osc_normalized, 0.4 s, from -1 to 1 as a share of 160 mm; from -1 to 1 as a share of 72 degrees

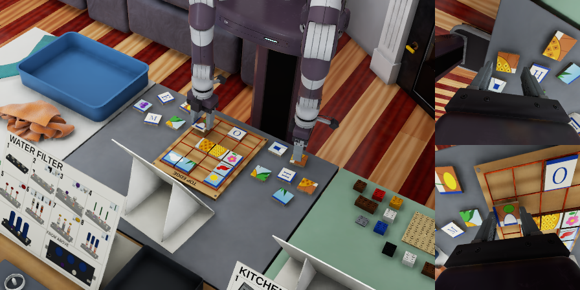R 296 -81 56, 0 0 -100, 0 100 0, 50. L 220 253 52, -1 0 -100, 98 21 -1, 62. Base. Camera 1512 750 1389, -60 -38 -70, -56 83 3

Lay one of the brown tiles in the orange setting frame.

[0.007, -0.021, -0.116, 0.000, 0.000, 0.000, 0.02, -0.009, 0.006, -0.161, -0.001, -0.006, 0.000, -0.32, 0.000, 0.000, 0.000]
